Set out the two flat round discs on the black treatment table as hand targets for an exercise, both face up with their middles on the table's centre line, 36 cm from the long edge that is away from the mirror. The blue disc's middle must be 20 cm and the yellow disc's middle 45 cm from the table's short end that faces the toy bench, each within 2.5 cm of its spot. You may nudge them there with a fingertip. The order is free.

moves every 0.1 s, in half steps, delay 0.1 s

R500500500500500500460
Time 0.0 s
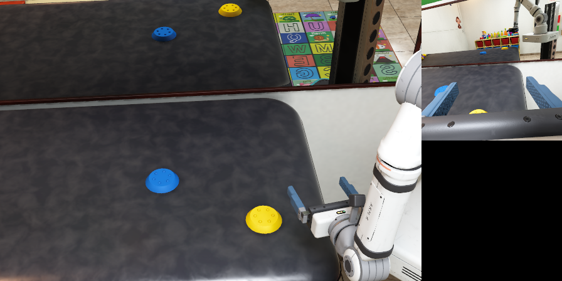C540 R554727483474506596596505526110e585633440

R496502505497500497460
R490506509492502494460
R482512516483504489500
R474518522477504484460
R466522529473504480463
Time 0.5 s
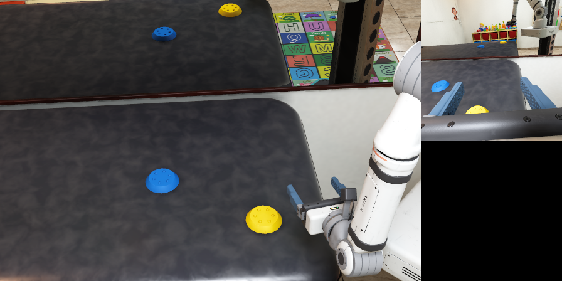C540 R550730486477518596597500523082e585630445

R462524533470502480500
R458526535468500479500
R455526535467496477500
R451528537467492477500
R448526537465488479500
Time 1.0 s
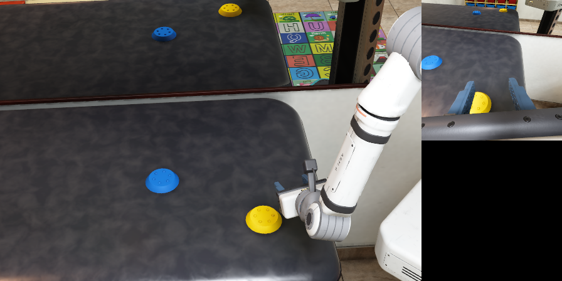C540 R539737496483548586596488526054e585624461

R447526539467484480500
R447526539468482482500
R445526540472478484500
R444526539472474487500
R444524539473472488500
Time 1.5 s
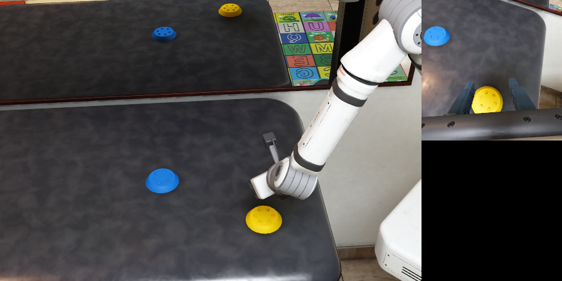C540 R525744506479572566587482546054e584622475

R441524539475470490500
R441524539478468492500
R441522539480466496500
R444520539481464497500
R445522538483462499500
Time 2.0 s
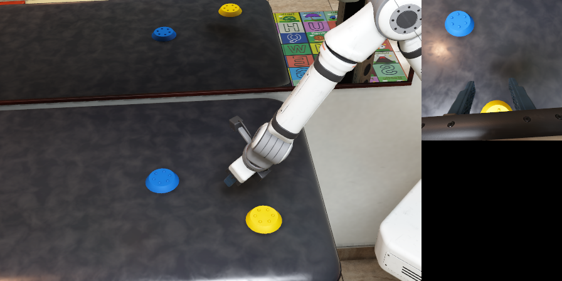C540 R510750517469585543568488572054e580624488

R444522536486462501500
R445520538489462504500
R447518536489462507500
R447516536491460508500
R447516536492460509500
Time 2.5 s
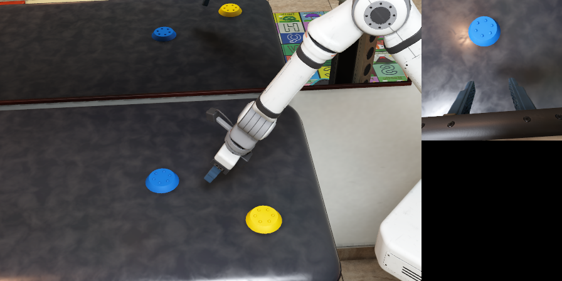C540 R496755526455587521540498592054e575629500

R448518535494462511500
R448516535497462513500
R449514533498462514500
R451514534500464518500
R455516533500464518500
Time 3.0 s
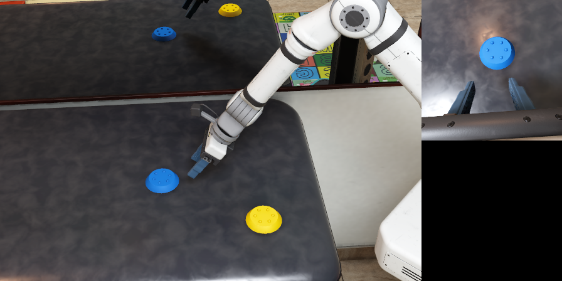C540 R483760535442581501506503600054e569639513

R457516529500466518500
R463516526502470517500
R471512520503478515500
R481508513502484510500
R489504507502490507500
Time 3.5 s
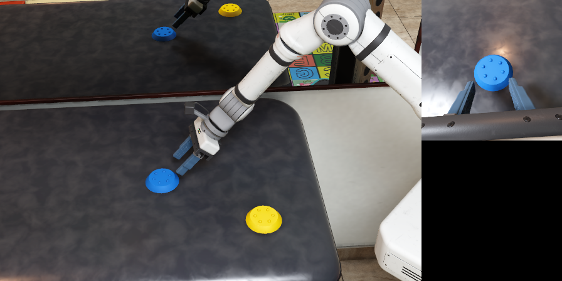C540 R474764541433573487482501598054e565649522

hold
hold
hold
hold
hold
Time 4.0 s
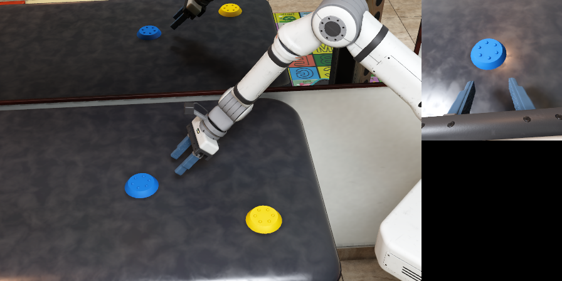C540 R474764541433573486480500598054e564649523

hold
R484498494
R465498489
R450500485500498500500
R443502484
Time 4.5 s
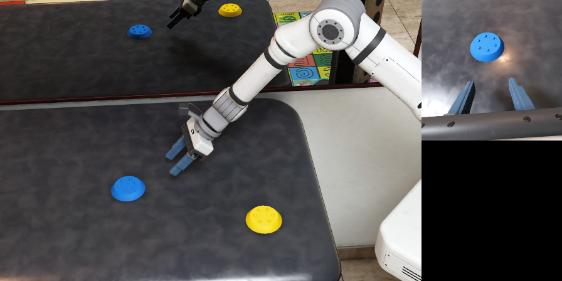C540 R467764540433573486479500598054e562652521

R440500484500498500500
R439500483500498500500
R437500482500498500500
R439500483500498500500
R439500483
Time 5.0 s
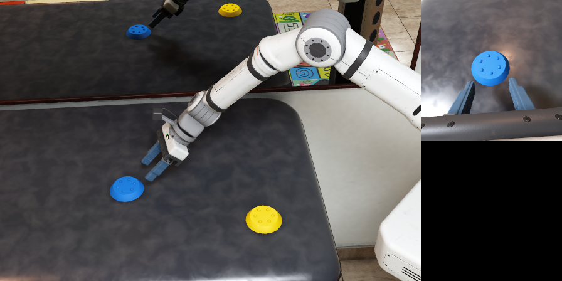C540 R451764535433573485478500597054e555661518

R439498483499498502500
R437500482499496502500
R440502481
R453520487502498501500
R471536491
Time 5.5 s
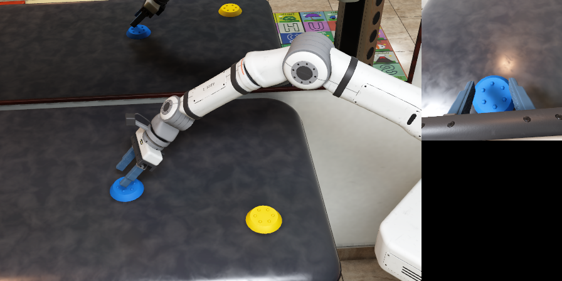C540 R436766531433572483475500597054e549673516

R498542499500498500500
R520534507499498502500
R534518510
R539514509
R546512507
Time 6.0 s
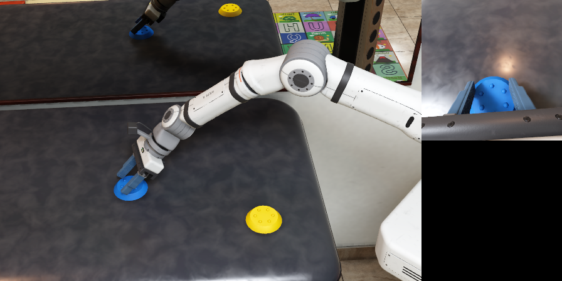C540 R440771532432571482474500597054e549674517

R559512507
R576512509
R588512510501500493500
R593510510
R596510510501500493500
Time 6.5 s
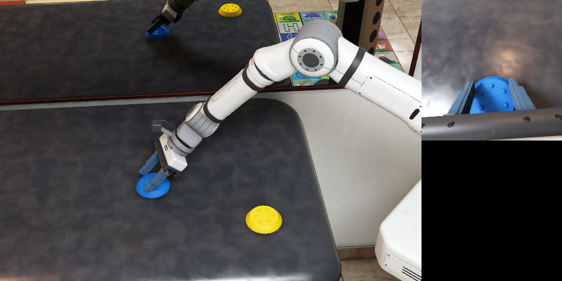C540 R457772534433572482474499597054e555662520

R596510510501500493500
R596510510
R594510508501500493500
R596510510
R596510510501500493500
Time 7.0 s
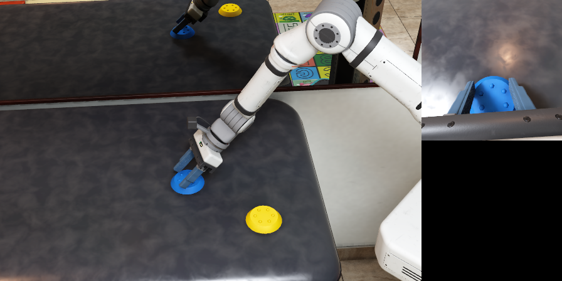C540 R480772537435574483474499597054e563651523

R596508510501500493500
R594508508501500493500
R594508508501500493500
R592508509501500493500
R585508508501500493500
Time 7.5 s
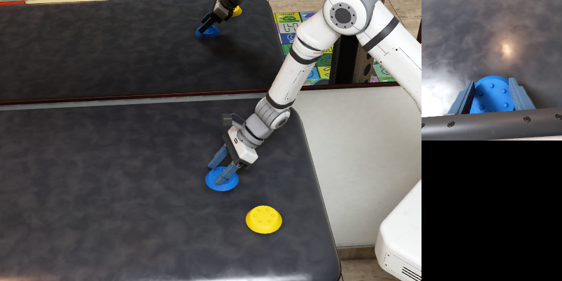C540 R503772539437576484474499597054e572643528

R567508507
R548508501
R528508500
hold
hold
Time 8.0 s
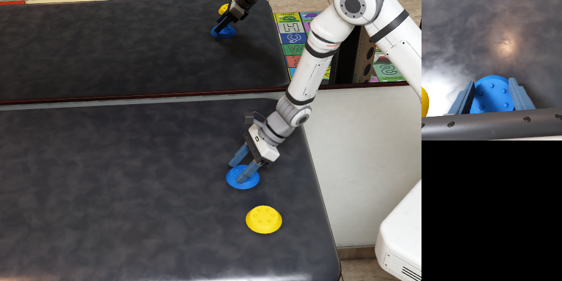C540 R513772540437576484474499597054e576641530

hold
R503494500
R500480500503500500500
R502460501505500504500
R510450503505502504500
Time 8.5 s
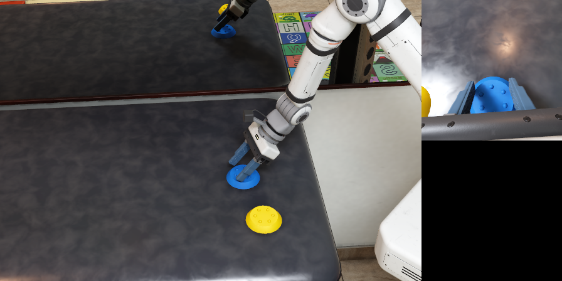C540 R513768540437576485474498597054e578638528

R533454507503506503500
R555468512500510500500
R562488513497512497500
R558504512495512496500
R542514506497508495500
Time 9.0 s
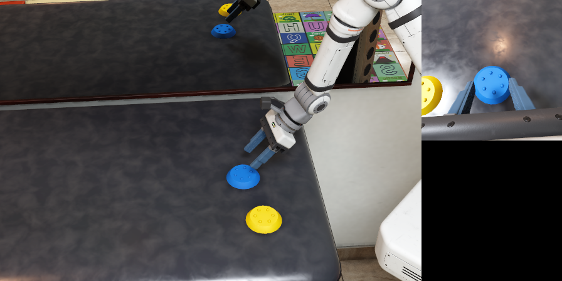C540 R525762543436576490482498598054e587630527

R526516506497506495500
R513510503
R504504501
hold
hold
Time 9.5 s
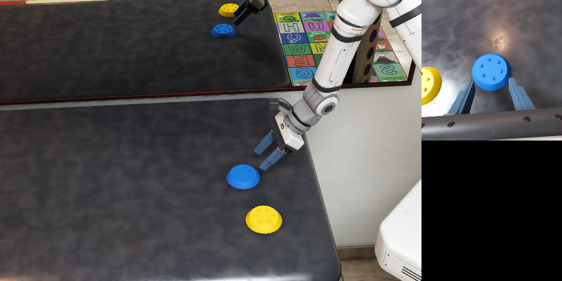C540 R529764543438578490485500599054e588631529

R484500497
R467500493
R451502490
R442500491500502500500
R441500490
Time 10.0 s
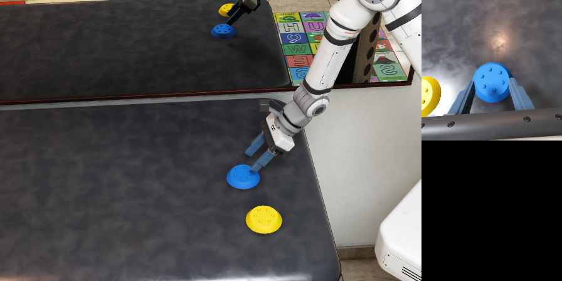C540 R520764542438578491485500599054e583633526

R439500489
R438500490500502500500
R442504491
R457522493
R475542495502502501500
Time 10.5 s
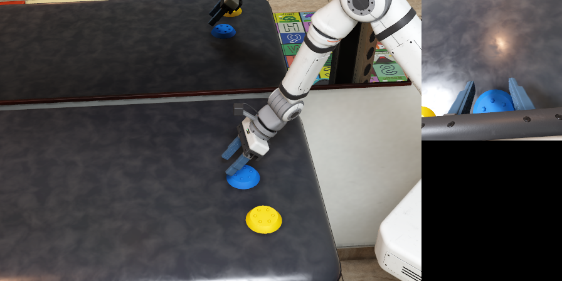C540 R505766539438578491487500599054e576637523

R500546500
R520538504
R535520505
R535508505
R531502503
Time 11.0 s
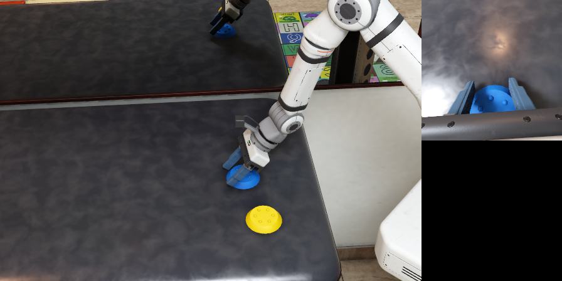C540 R509774540437578492487500599054e573642527

R527500505
R517500501
hold
hold
R500500500
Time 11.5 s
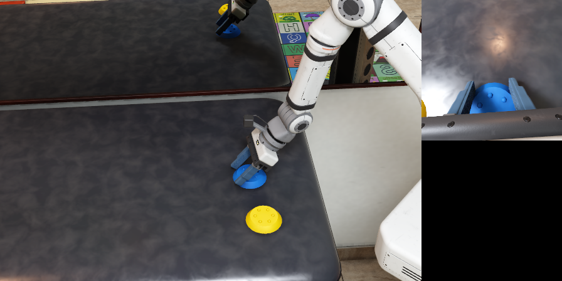C540 R513774540437578492487500599054e575641528

R500498500
R498486496498502499500
R496470492497506497500
R500466482495510493500
R506468474493512489500
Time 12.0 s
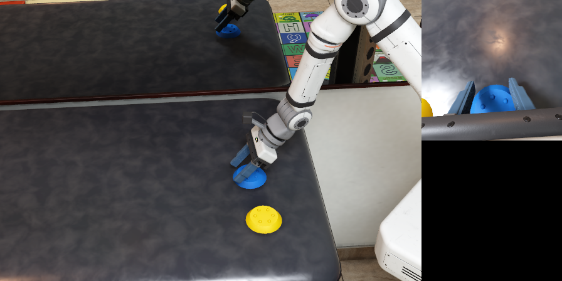C540 R513769539439579493491502600054e577637524

R511476468489516485500
R515480463488520483500
R519484459491524480500
R521486455491526477500
R524490455492528478500
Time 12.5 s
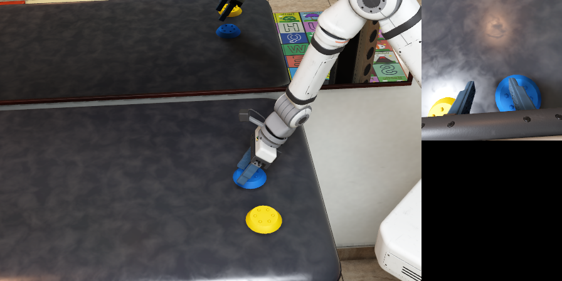C540 R517764529451587496511511599054e580629514

R526492456495530481500
R527494458500530482500
R526496459501530483500
R526498459504530485500
R525500458506528487500
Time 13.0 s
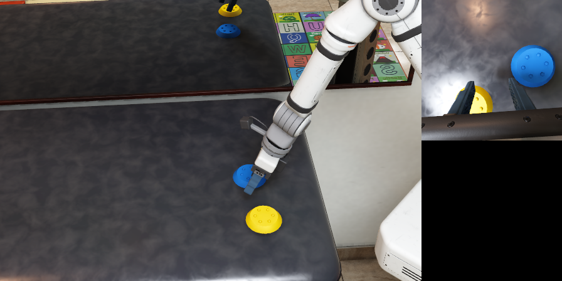C540 R523763518465594507539507592054e582624502

R525500458508528491500
R526500459509528492500
R526502462511528496500
R524502462513526500500
R524502462515526504500
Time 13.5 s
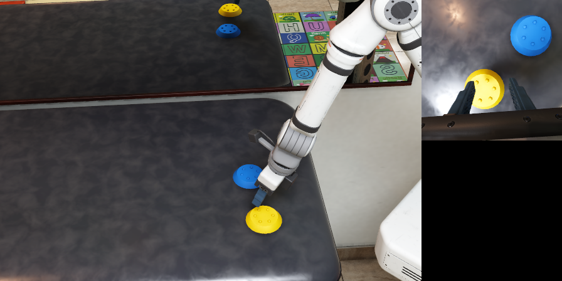C540 R529763508474594523560497580054e582623490

R522502461516524506500
R522506461515522507500
R521508463514520512500
R521508463514520514500
R518508463513518516500
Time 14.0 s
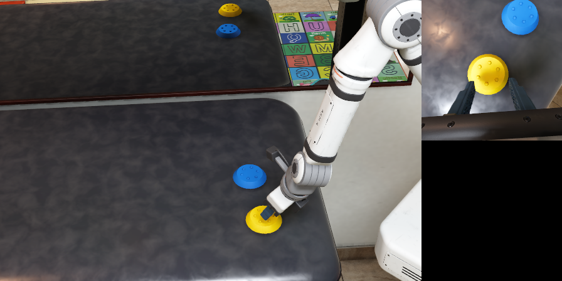C540 R535764498472587540575494566054e580625477

R516512469512514517500
R513514475507510516500
R508510481505506512500
R506508487504504508500
hold
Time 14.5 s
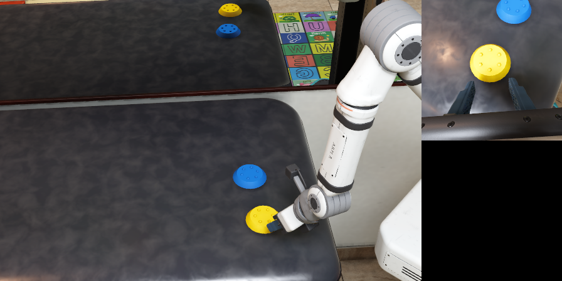C540 R537766491465580549581499559054e576629468

hold
hold
R495516506500502500500
R488532511
R479534522
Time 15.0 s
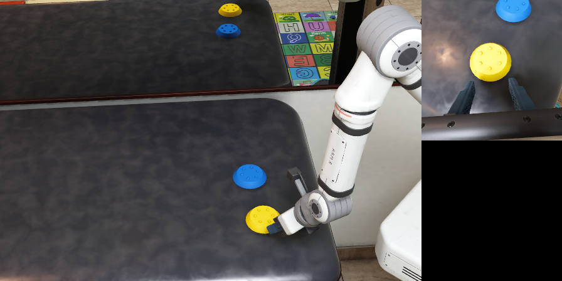C540 R536770492465580549581500558054e573632467

R476522529
R476510532
R474504531
R462500530502496501500
R448500532503494503500
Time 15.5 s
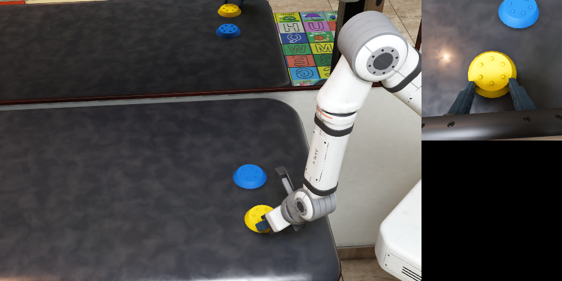C540 R529773500464579549581500559054e567636474

R434500536503490503500
R423500540503488503500
R419500544503490503500
R419500544502490504500
R420500543502488504500
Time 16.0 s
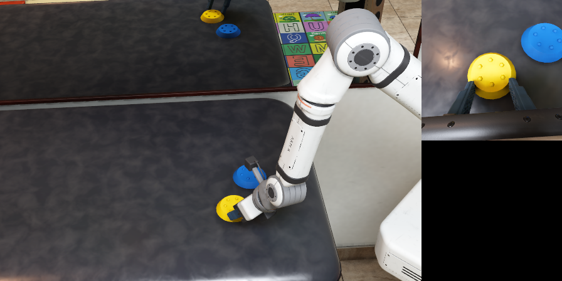C540 R510773511459577548576499566054e563640483

R419500542502488504497
R419502542503488503500
R417502543503488503490
R419502544502490504500
R419502544502490504507
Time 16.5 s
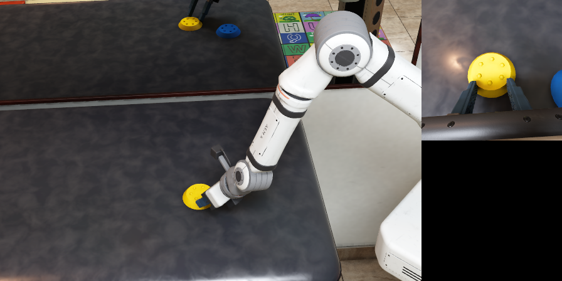C540 R489773522452575546569499573045e558646491

R419502542502488504500
R417502543502488504500
R421502541502490504500
R427502538500490503500
R442502529500492503500
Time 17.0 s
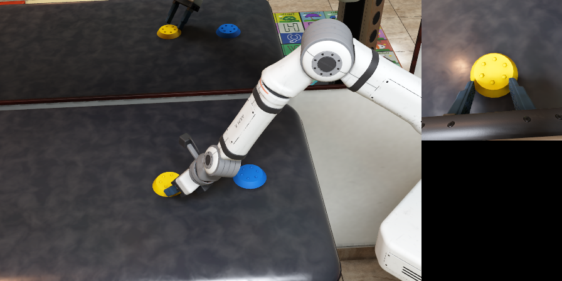C540 R469773533447573542562499579054e553654499

R459502521500494503500
R478502511
hold
hold
hold
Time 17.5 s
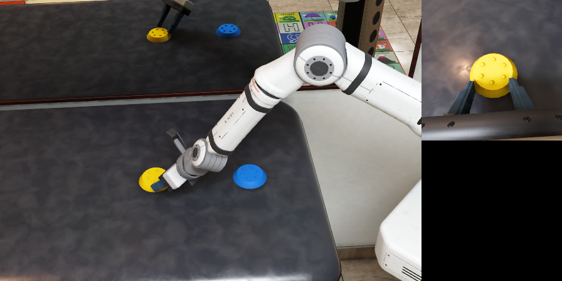C540 R464773536445572541560500580054e552657501

R508488494500500500540
R515472489500500500540
R524446481500500500540
R532432477500500500540
R535416474500500500540
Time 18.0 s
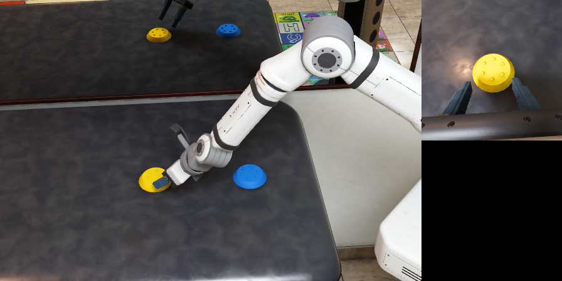C540 R468763533445572541560500580074e557648498

R536412473500500500536
R533416476
R529428477
R520446483
R512464489
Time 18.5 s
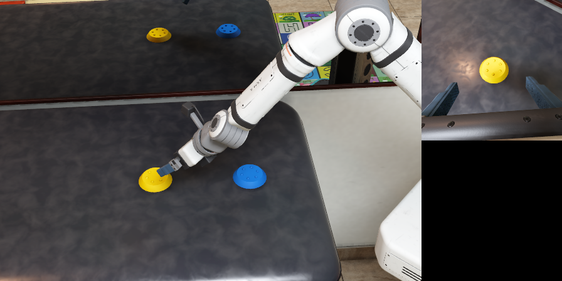C540 R476744527445572541560500580110e570633494

R505484497
hold
hold
R500500500
hold
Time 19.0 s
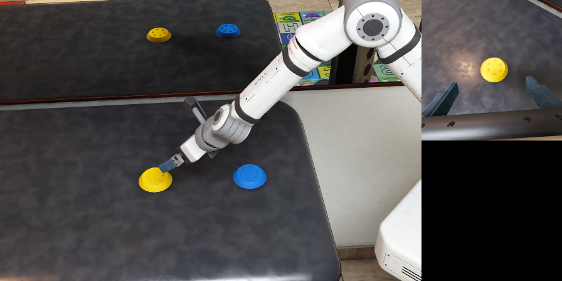C540 R477742526445572541560500580110e571631493

hold
hold
hold
hold
hold
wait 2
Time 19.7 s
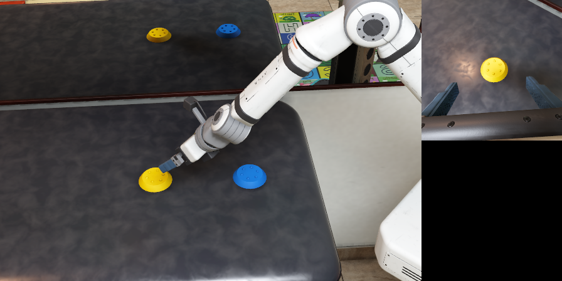C540 R477742526445572541560500580110e571631493

hold
hold
hold
hold
hold
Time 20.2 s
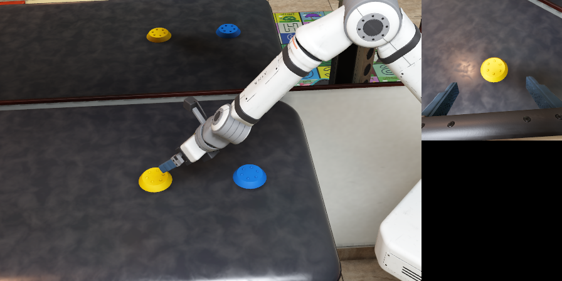C540 R477742526445572541560500580110e571631493

done
